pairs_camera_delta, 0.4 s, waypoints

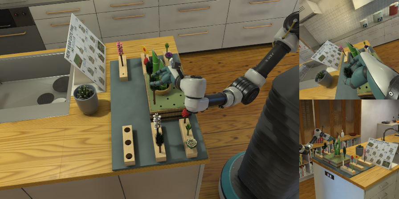R 18 -86 1128, -82 24 52, 20 -73 65, 21, tips 15 22 124, 14 71 125, 7 45 62, -10 43 56, -22 42 51. Base. Camera 1054, -6 -67 -74

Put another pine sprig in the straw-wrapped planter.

position x=-3 y=-31 z=+37 rotation rx=+0.9 ry=+11.1 rz=+12.1 grip=-15 thumb thumb_x=+1 thumb_y=+14 thumb_z=-3 index index_x=+2 index_y=-14 index_z=-3 middle middle_x=+0 middle_y=+0 middle_z=+0 ring ring_x=+0 ring_y=-1 ring_z=+0 little little_x=+1 little_y=-1 little_z=+0 | base forward=+0 left=+0 turn_left=+0.0
